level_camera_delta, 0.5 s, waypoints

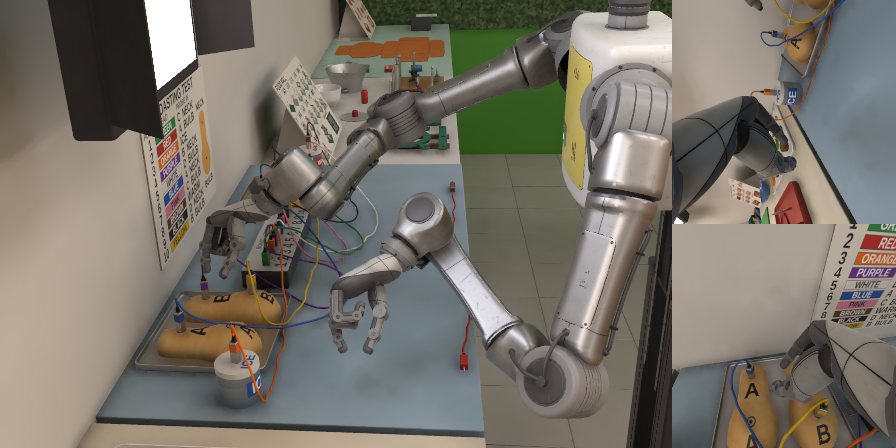R -253 661 1298, -29 86 -42, -81 1 59, 12, tips 15 31 134, 16 71 136, 7 47 80, -11 44 71. L -1 694 1075, -9 73 -67, 99 0 -13, 12, tips 15 -31 134, 16 -71 135, 7 -47 80, -11 -44 71. Base. Camera 801, -2 41 91, 100 5 0

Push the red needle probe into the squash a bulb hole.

R674474591538487485501t500500500i500499500m500500499r500500500 L552502526494500501501t500501500i500500500m500499500r500500500 B500500500
